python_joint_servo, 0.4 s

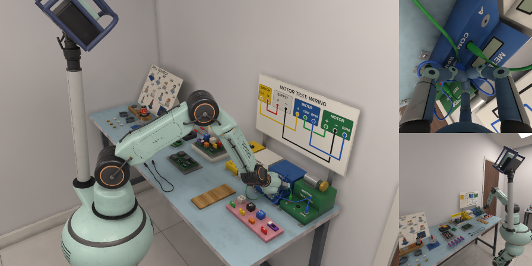R joints 25 48 100 125 30 -150, 632 -202 66, 75 7 -66, 65 9 75, 1, tips 0 -4 129, 9 5 133, -9 5 133. Torso joints 299. Base. Camera -311 -998 998, 48 73 -48, 83 -56 -2
arm.servo_j([0.438, 0.830, 1.744, 2.188, 0.528, -2.619])
arm.gripper.move(0.001)
arm.move_thumb(0.000, -0.004, 0.129)
arm.move_index(0.009, 0.005, 0.133)
arm.move_middle(-0.009, 0.005, 0.133)
torso.move(0.299)
base.move(0.000, 0.000, 0.000)

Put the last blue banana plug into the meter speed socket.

arm.servo_j([0.434, 0.864, 1.720, 2.195, 0.524, -2.626])
arm.gripper.move(0.007)
arm.move_thumb(0.000, 0.005, 0.121)
arm.move_index(-0.012, -0.007, 0.113)
arm.move_middle(0.014, -0.008, 0.112)
